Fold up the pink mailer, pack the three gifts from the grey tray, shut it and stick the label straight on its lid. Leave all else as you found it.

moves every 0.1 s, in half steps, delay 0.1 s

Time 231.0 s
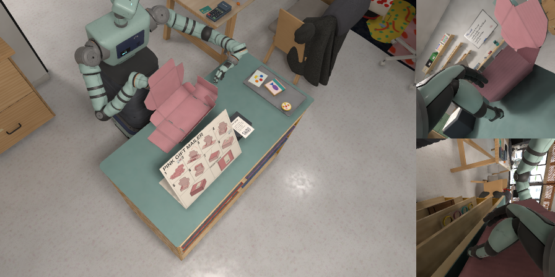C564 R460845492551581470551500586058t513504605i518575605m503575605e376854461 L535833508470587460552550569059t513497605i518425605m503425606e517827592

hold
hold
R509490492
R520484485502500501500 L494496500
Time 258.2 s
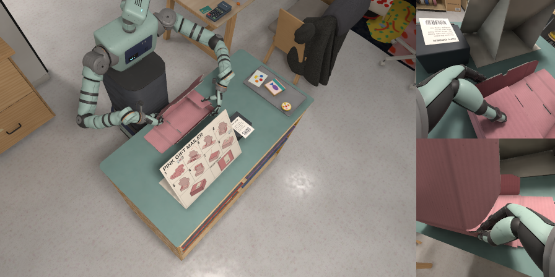C564 R456843453538552577572535441000t510534604i518540604m505549605e357846445 L518838464420555477449457575072t513501605i518418606m504416605e530817565

L494500504500506500500t499494499i500493498m500507500
L494500504502506501500t500490501i500500501m500501500
R499498502501500503500 L494500504502506501500t500475499i499513502m500505500
L494500504502508501500t501464495i499525502m500509499
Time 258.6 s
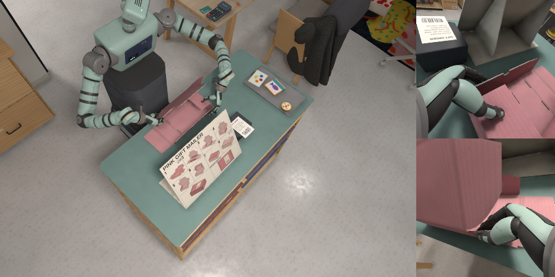C564 R456843453538552577572536441000t510534604i518540604m505549605e357846445 L517839465419555481452456576061t514495605i518419607m504424605e530817565

R500496500503500503500 L494500506502508501500
R500496500503500505500 L494500506502508501500t500474489i500520495m500517497
R500498500503500505500 L496502505502510501500t499486494i500518493m500517498
R502498501504500506500 L496500505502510501500t498496499i500511495m500515499
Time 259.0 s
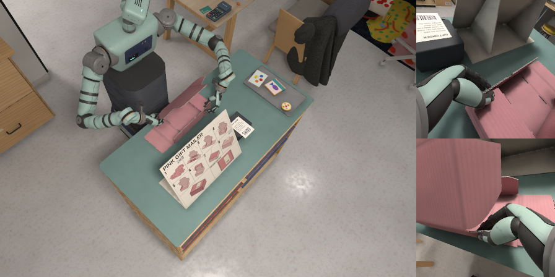C564 R456843453537551578571538441000t510534604i518540604m505549605e357846444 L516839466417555487457454578006t517460599i517444606m504439604e530817563

R502496501504500506500 L496500505500508500500t497508504i500500499m500505501
R502496501503500505500t517536475m500483490 L494500504498504499500t496510504i501494501m500501501
R502498501503500505500 L497502503496502499500
L497500503496502499500i500499500m500502500
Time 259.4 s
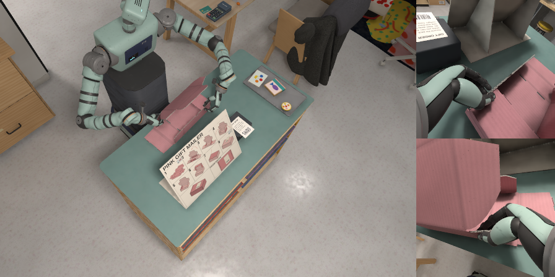C564 R457843452535550579570542442000t510534604i518540604m504549605e358844443 L516840466417555490461455580010t515467602i518444604m503446605e529817562

Li500501500
Lt498502500m500502500
Lt498502501i500499501
Lt499503501
Lt500499500i500494501m500493500
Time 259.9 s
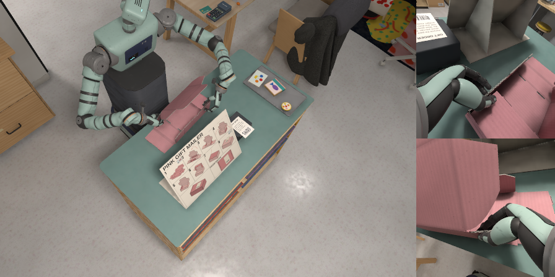C564 R457843452535550579570543443000t510534604i518540604m504549605e358844442 L516840467417555490461456581013t514471603i518444605m503447605e529818563

Lt500499499i500484500m500488500
L499498502i500483501m500483503
R499498502 Li500484500m500481503
Li500490500m500481501
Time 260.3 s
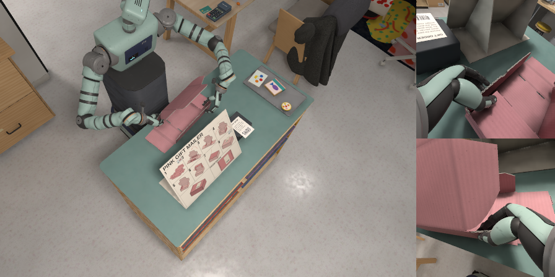C564 R457843452535550579570543443000t510534604i518540604m504549605e358844442 L516840467417555490461456581027t515472603i518429606m503435606e529818562

Li500491499m500482499
Li500492499m500484497
Li500493498m500490497
Li500493498m500496498
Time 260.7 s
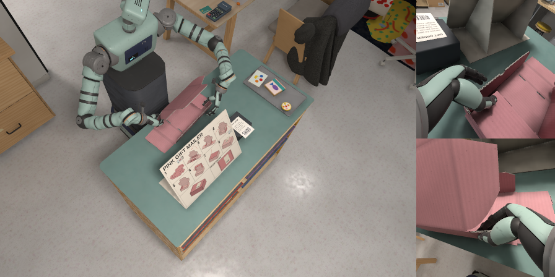C564 R457843452535550579570543443000t510534604i518540604m504549605e358844442 L516840467417555490461456581045t515472603i518416605m503412606e529818562

Li500494498
hold
hold
L505498510
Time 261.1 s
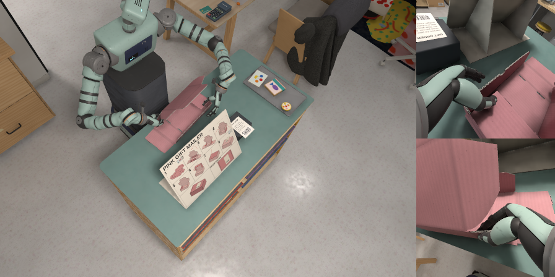C564 R457843452535550579570543443000t510534604i518540604m504549605e358844442 L516840467417555490461456581051t515472603i518409603m503408605e529818562

L511496516
L512494521t499499500
L511492523501498498500
L506486525502494501500
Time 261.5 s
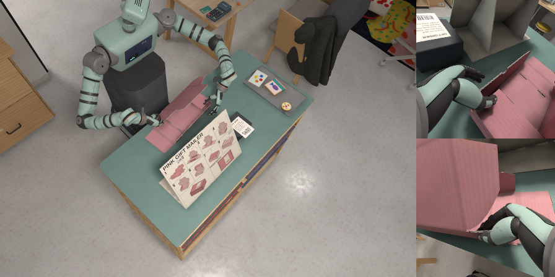C564 R457843452535550579570543443000t510534604i518540604m504549605e358844442 L518839469417555490461456581050t516471603i518408603m503408605e530817565

L499480529502490501500
L490484535498490499500
L487492538494494498500
L489498532492498497500
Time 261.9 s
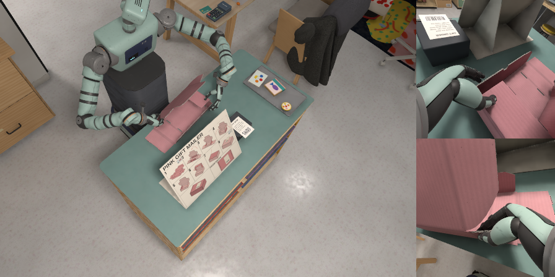C564 R457843452535550579570543443000t510534604i518540604m504549605e358844442 L518837475418555485456456578050t515471603i518408603m503408605e532816573

L490502524493500496500i500501500
L492506518491500495500i500503501
L494510513489498494500i501507502
L496510507i500508503
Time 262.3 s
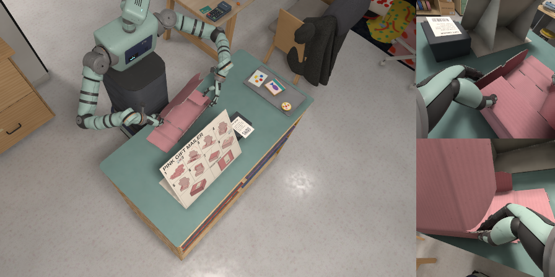C564 R457843452535550579570543443000t510534604i518540604m504549605e358844443 L516837480420557481453462580050t517471603i518408603m503408605e532818581

R499496502501500503500 Li500508503
Li499508503
hold
hold
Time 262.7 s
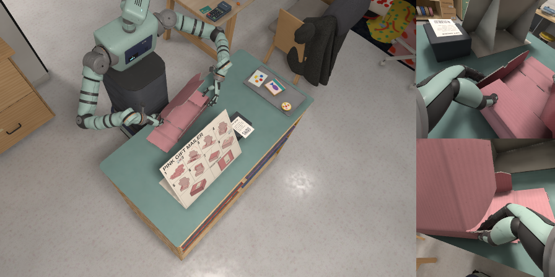C564 R457843452535550580570543443000t510534604i518540604m504549605e358844442 L516838481421557478452465581047t518471603i518414605m503408605e532819583

hold
hold
Li500495498m500507501
Lm500518501
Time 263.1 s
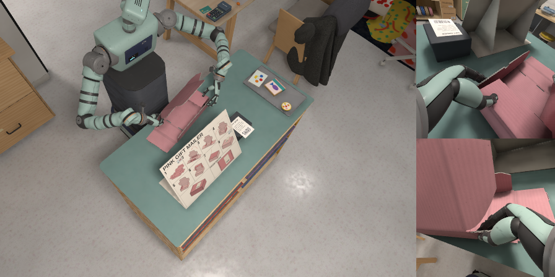C564 R457843452535550580570543443000t510534604i518540604m504549605e358844442 L516838481421557478452465581045t518471603i518417606m503408605e532819583

hold
Lm500511500
Lm500512499
Lm501515497
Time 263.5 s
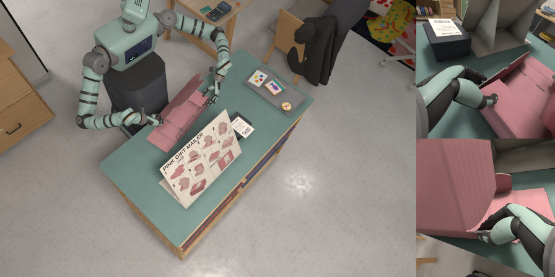C564 R457843452535550580570543443000t510534604i518540604m504549605e358844442 L516838481421557478452465581039t518471603i518416606m503423606e532819583

Lm501516497
hold
hold
hold
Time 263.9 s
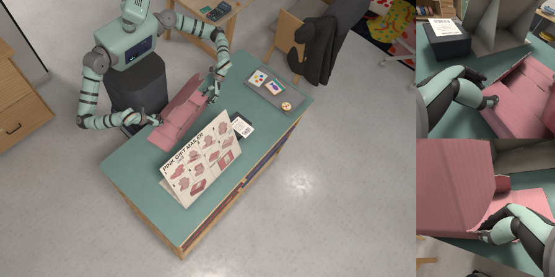C564 R457843452535550580570543443000t510534604i518540604m503549605e358844442 L516839481421557478452465581036t518474604i518416606m504435604e532819583

L502500507i500499500m499487502
L505502510m499481501
L506504513m498481501
L507504511m498485499
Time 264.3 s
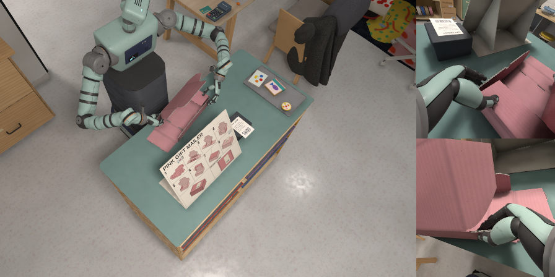C564 R457843452535550580570543443000t510534604i518540604m503549605e358844442 L516839482421557478452465581043t518473604i518415606m503420605e532819584

L506502506m499500500
Lm501510500
Lm502513500
L501502503m501509500
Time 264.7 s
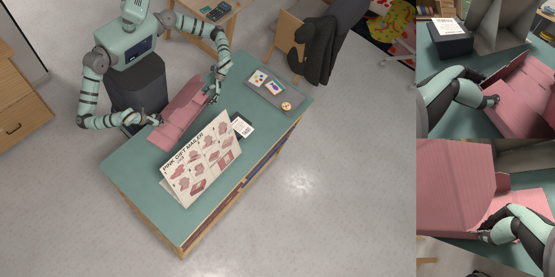C564 R457843452535550580570543443000t510534604i518540604m503549605e358844442 L517839483421557478452465581044t520474604i518415606m503420605e532819585

Lt500499500i500497499m500497500
Lt500499500m499494500
Lm498492500
Lt498500500m499498500
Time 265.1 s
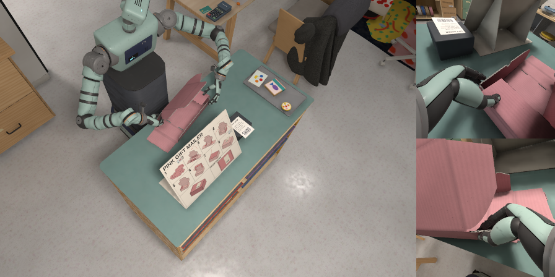C564 R457843452535550580570543443000t510534604i518540604m503549605e358844442 L518839483421557478452465581046t522474604i518413605m503418605e532819585

Lm500502500
hold
Lm501502500
hold
Lm500501500
Lm500501500
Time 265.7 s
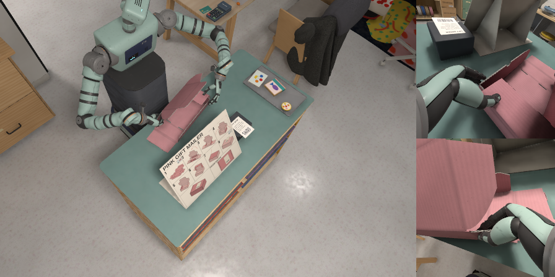C564 R457843452535550580570543443000t510534604i518540604m503549605e358843442 L518839483421558478452465581045t522474604i518412605m503419605e532819585

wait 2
L498500499502510501500
L498500499506520502500
L497500497509522503500
L497500497509524503500
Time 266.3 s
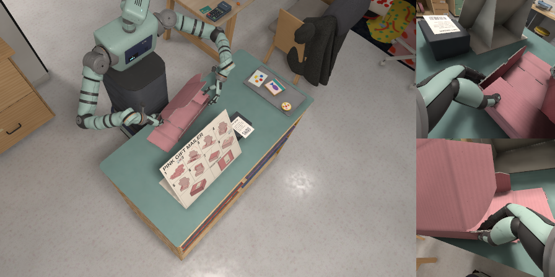C564 R457843452535550580570543443000t510534604i518540604m503549605e358843442 L517839483419557487460462584045t522474604i518412605m503420605e532819582

L497500497509524503500
L498500499509522503500
L499500504506516502500m500502500
L501500509502508501500m501503500
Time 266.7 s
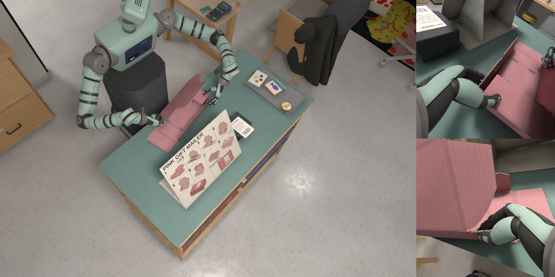C564 R457843452535550580570543443000t510534604i518540604m503549605e358843442 L517840483417555505476455586047t522475604i518412605m502419605e532817574

L503502511
L504502512m500504501
L503498509490496492500
L500496506479492487500
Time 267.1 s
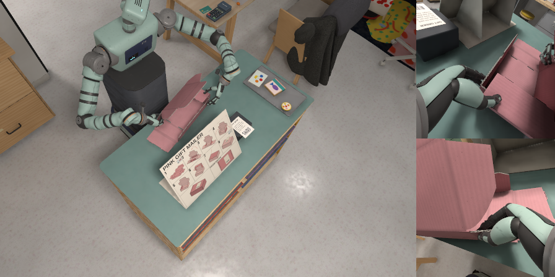C564 R457843452535550580570543443000t510534604i518540604m503549605e358843442 L518840485417555506477456587047t523476604i518412605m503420606e532817574

L498494506473490485500
L498494506470488484500m500497499
L499494504468490481500m500497499
L497494503468494481500
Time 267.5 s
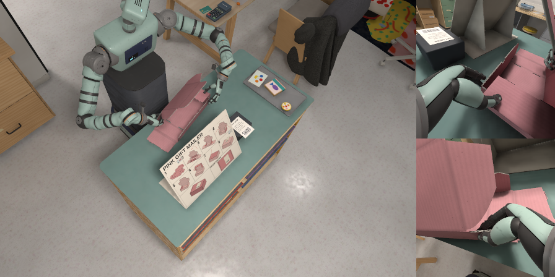C564 R457843452535550580570543443000t510534604i518540604m503549605e358843442 L519839485424564488466478591047t523476604i518412605m503421606e531821582

L497494503468498481500
L497494503467502478500
L497494503469504479500
L497494503469506479500
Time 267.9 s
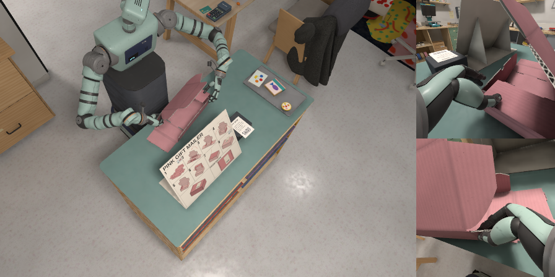C564 R457843452535550580570543443000t510534604i518541604m503549605e358843442 L519838485435570471464505593046t524475604i518412605m503419605e529826589

L496494501473512480500
L496496499477520482500
L496498499484528486500
L495498496491532491500
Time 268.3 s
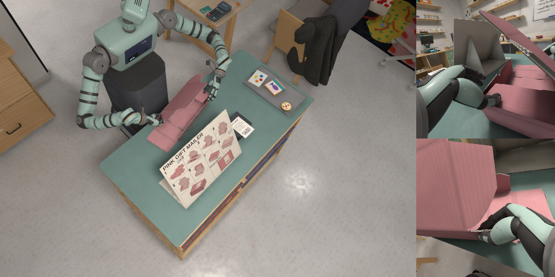C564 R457843452535550580570543443000t510534604i518541604m503549605e358843442 L518837485441573466478526594045t524473604i518412605m503419605e526833591

L495498496494534492500
L495498496498536493500
L495498496500536494500
L494500498502536494500
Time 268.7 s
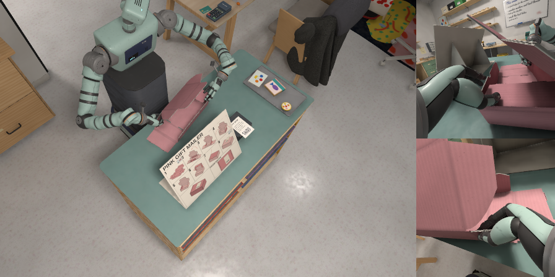C564 R457843452535550580570543443000t510534604i518541604m503549605e358843442 L517836484437575479504530595044t523472603i518412605m503419605e527832583

L494500498504536495500
L494498498504536495500
L494498498501534496500
L496498499501530496500
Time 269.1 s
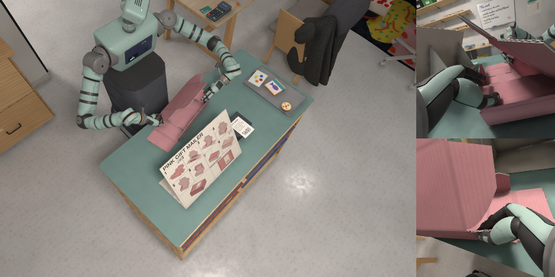C564 R457843452535550580570543443000t510534604i518541604m503549605e358843442 L516836484436577498531527591042t522471603i518412605m503419605e528828573

L497498501501518496500
L499498502501506498500
hold
hold
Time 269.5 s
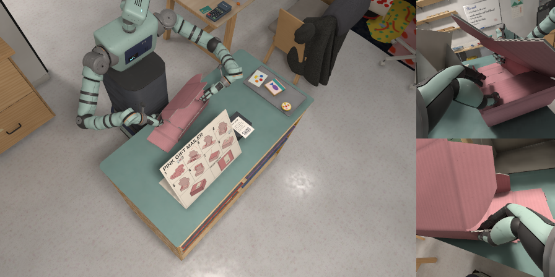C564 R457843452535550580570543443000t510534604i518541604m503549605e358843442 L516836484438578506541526587042t522471603i518412605m503419605e528825567

Li500501500m501509500
Li500503501
hold
L499500502m500502500
hold
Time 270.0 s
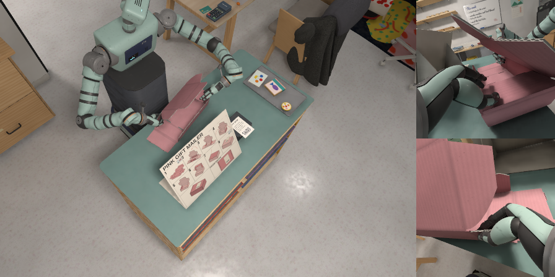C564 R457843452535550580570543443000t510534604i518541604m503549605e358843442 L516836484438578506541526587036t522471603i518415606m504428605e528825567

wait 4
L497500501505504497500
L496500501508508494500
L496500499509508492500
L498500499511508493500
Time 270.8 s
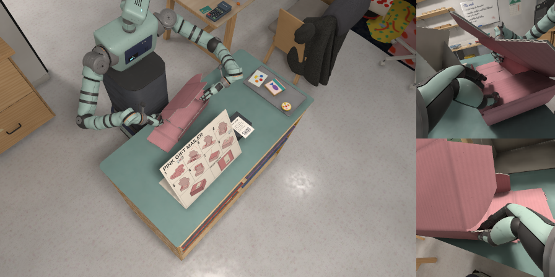C564 R457843452535550580570543443000t510534604i518541604m503549605e358843442 L516837484440579510545523587036t522470603i518415606m504428605e528823565

L497500501511508491500
L497500501511506491500
L496498501515504488500m499502501
L496494499518502485500m499504502
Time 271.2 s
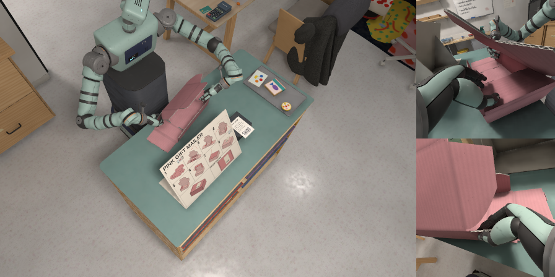C564 R457843452535550580570543443000t510534604i518541604m503549605e358844442 L516836484445581520550513585038t521472603i518415606m504426605e528819561

L496494501520500484500m499505502
Rt517535476i498483491 L497494501520500485500m499508501
L499496502514500490500m498509499
L499500504m498509498
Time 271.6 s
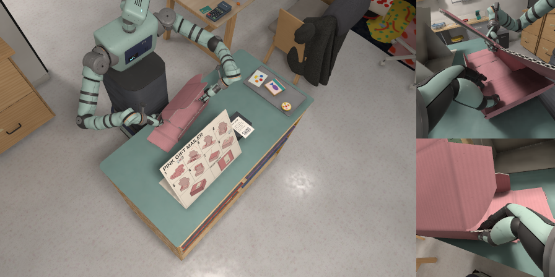C564 R457843452535549580570543443000t510535604i518541605m503549605e358844442 L515835484454583532552496585040t520474604i518415606m504427607e529813557

Lm499507497
Lm499504497
Lt493516501i500511500m501497501
L502500507498498499500t493522501i500508500m501491502
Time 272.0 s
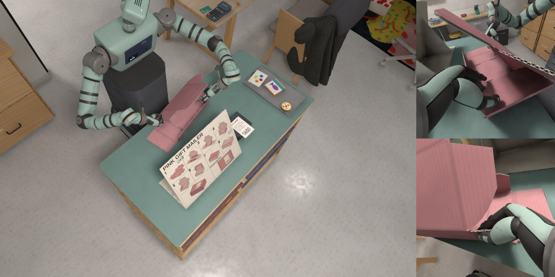C564 R457843452535549580570543443000t510535604i518541605m503549605e358844442 L515835484455583534552493585037t520474604i518415606m503434603e529812556

L502500507496500499500i500506499m501490502
L500502506494502500500i500502499m501491501
L499502504492502499500m500493501
L499500504492502499500m500495501
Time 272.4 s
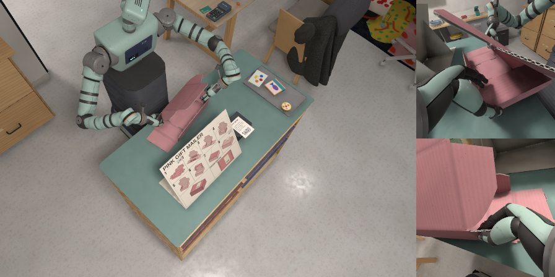C564 R457843452535550580570543443000t510535604i518541605m503549605e358843442 L516835484456584531552496585056t514494605i518425606m504425605e529813558

L499500504494502500500
Lm499499500
L497498501498500499500m499501500
L497498501
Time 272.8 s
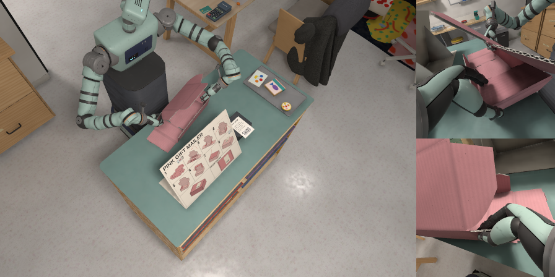C564 R457843452535550580570543443000t510534604i518541605m503549605e358843442 L516836485456586528553500585059t513496605i518426605m504421606e529814559

Lm499502500
L499498502498500499500m499503500
L499500504488500498500
L497504508478500495500m499503500
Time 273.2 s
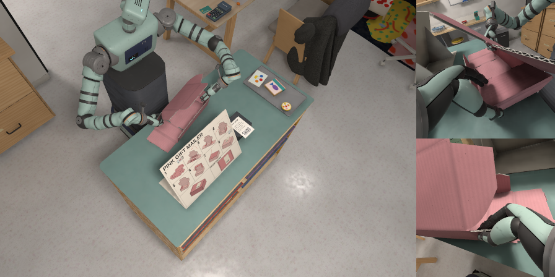C564 R457843452535549580570543443000t510535604i518541605m503549605e358843442 L516836484457586527553501585059t513496605i518426605m504423606e529814560

R499498502 L499506510475498494500m499503500
L497506509475498494500
L497506508472498495500
L498508506472498495500m500503500
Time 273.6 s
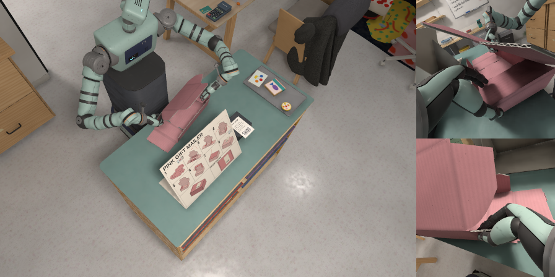C564 R457843452535550580570543443000t510535604i518541605m503549605e358843442 L516837485460591510553514584058t513496605i518426605m503424605e529821566

L498508506474498496500
L496508507474496496500
L496508507474494496500e482548523
L494508504474494496500m500502499
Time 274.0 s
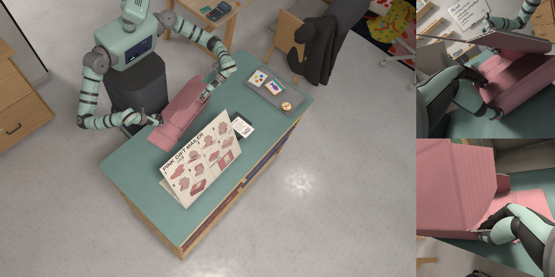C564 R457843452535549580570543443000t510535604i518541605m503549605e358844442 L515839485464593490552529581057t513496605i518426605m503426605e527829573

L494508504474494496500
L496508505476494496500
L497504503484496497500m500502500
hold
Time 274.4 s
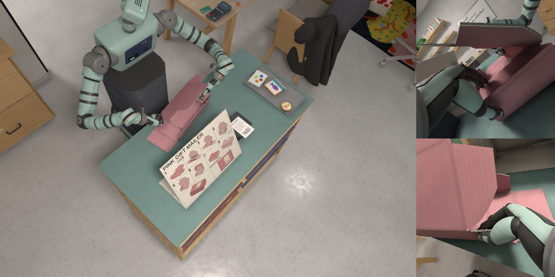C564 R457843452535549580570543443000t510535604i518541605m503549605e358844442 L515841486468590470549542576057t513496605i518426605m503426605e523839579

hold
Lm500502501
L497498501503500499500t500499500i500503500m500501501
L496498501509500491500t500497499i500505500
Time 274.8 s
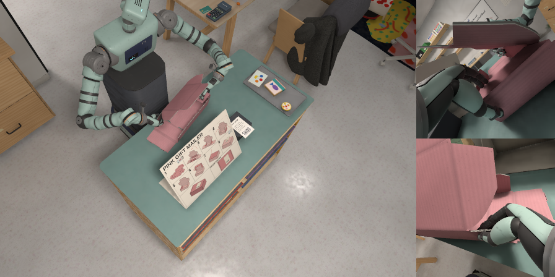C564 R457843452535549580570543443000t510535604i518541605m503549605e358844442 L515841485469589468549544575057t513496605i518426605m503426605e522840579

L494498498516498482500i500505500m501500500
L493504496522498480500t499496500i500500501
L492514493525500481500t499495500i500499500
L494518494523500482500t500495500
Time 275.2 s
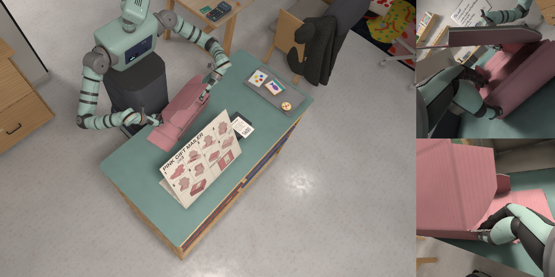C564 R457843452535550580570543443000t510535604i518541605m503549605e358844442 L514842485479595477552531580053t513492604i518428606m504425605e525835577

L496518494519500487500t500496500i500498500m499500500
L495518496511500493500t500496500i500499500
Ri498482490 L496520499t500496500
L498520499i500501500m500501500
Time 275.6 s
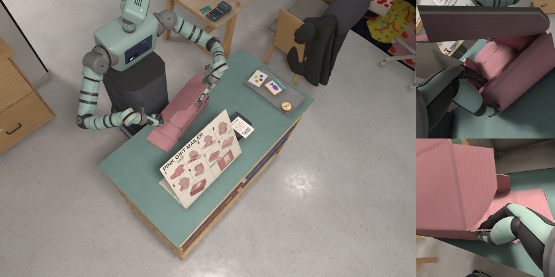C564 R457843452535549580570543443000t510535604i518541605m503549605e358844442 L513845484487599490554515583051t513487604i518424605m503423605e526831573

L500520500t500497500i500501500m500501500
L501522503t500501500
L501520503t500495500i500508501m500503501
L501518503t500495499i500508501
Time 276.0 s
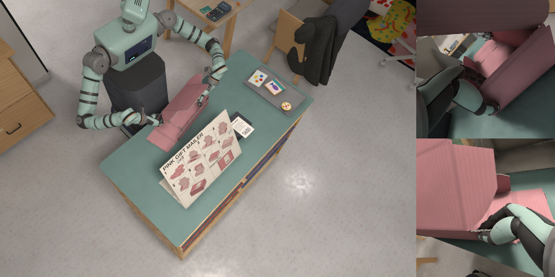C564 R457843452535549580570543443000t510535604i518541605m503549605e358844442 L513848483487599490554516583050t513485604i518422605m503422604e526833573

L503516505
L504514508
L505510510m500503500
L505508510m500502500
